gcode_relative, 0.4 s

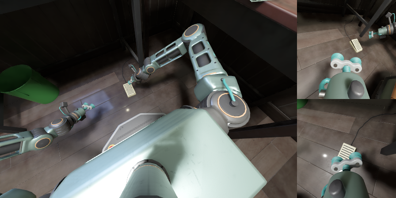R 576 -145 172, 52 34 -79, 55 -84 0, 40. L 487 186 246, 56 -63 -54, -69 -72 12, 40. Camera 101 -30 849, 35 -21 -91, -51 -86 0

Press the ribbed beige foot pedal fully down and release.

T1 G91 G1 X-10.8 Y-6.7 Z16.7
T2 G91 G1 X-0.2 Y0.4 Z-0.2
